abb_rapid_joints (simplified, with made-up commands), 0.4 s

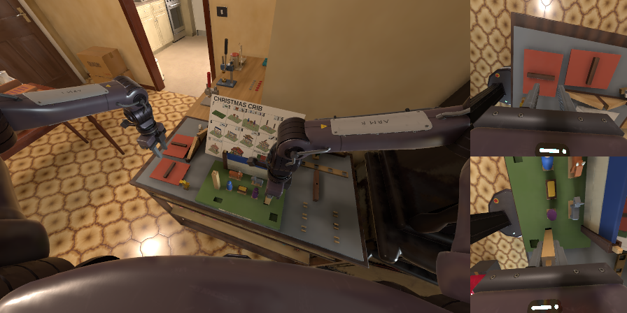R joints 103 32 -115 118 -69 2 99, 388 -105 137, 0 0 -100, 97 -26 0, 19. L joints 106 49 -124 79 -70 14 20, 544 360 143, 0 -1 -100, 99 -17 0, 36. Torso joints 831. Base. Head 4 52. Camera 132 7 674, 61 4 -79, 7 -100 0
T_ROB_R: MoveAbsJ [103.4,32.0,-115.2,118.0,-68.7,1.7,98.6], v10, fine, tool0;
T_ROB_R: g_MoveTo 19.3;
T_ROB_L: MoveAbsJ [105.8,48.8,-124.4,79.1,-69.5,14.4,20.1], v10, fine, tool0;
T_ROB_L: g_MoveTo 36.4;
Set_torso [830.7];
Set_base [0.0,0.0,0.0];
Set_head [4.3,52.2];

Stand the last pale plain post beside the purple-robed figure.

T_ROB_R: MoveAbsJ [102.3,31.6,-115.7,117.5,-67.8,0.2,98.1], v30, fine, tool0;
T_ROB_R: g_MoveTo 0.3;
Set_base [-0.1,0.0,0.0];
